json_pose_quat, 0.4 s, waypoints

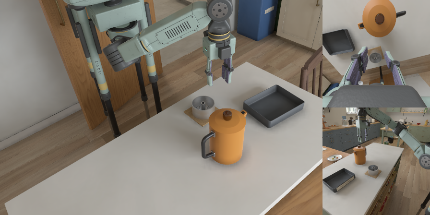R 737 148 275, -1 1 -100, -12 -99 0, 45. Base. Camera 1391 -292 854, -71 25 -66, 42 90 -12
{"arm": {"position": [0.737, 0.148, 0.275], "rotation": [0.002, -0.998, 0.059, 0.006], "gripper": 0.045}, "base": [0.000, 0.000, 0.000]}

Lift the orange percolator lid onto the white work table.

{"arm": {"position": [0.817, 0.131, 0.253], "rotation": [0.002, -0.997, 0.071, -0.001]}}
